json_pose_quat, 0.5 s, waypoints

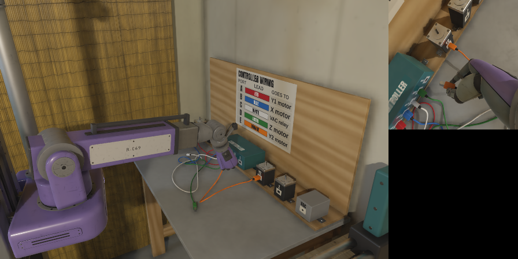R 668 206 90, 25 74 -62, 28 -67 -69, 0, tips 15 38 122, 17 61 122, 7 33 70, -8 29 64, -17 31 56. Base. Camera 195 -793 716, 28 88 -39, 95 -32 -4
{"arm": {"position": [0.668, 0.206, 0.090], "rotation": [0.399, -0.897, -0.077, -0.173], "gripper": 0.000, "thumb": [0.015, 0.038, 0.122], "index": [0.017, 0.061, 0.122], "middle": [0.007, 0.033, 0.070], "ring": [-0.008, 0.029, 0.064], "little": [-0.017, 0.031, 0.056]}, "base": [0.000, 0.000, 0.000]}

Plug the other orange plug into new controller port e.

{"arm": {"position": [0.676, 0.244, 0.065], "rotation": [0.650, -0.749, 0.076, -0.103], "thumb": [0.018, 0.055, 0.114], "index": [0.019, 0.044, 0.117], "middle": [0.007, 0.033, 0.069], "little": [-0.016, 0.031, 0.057]}}
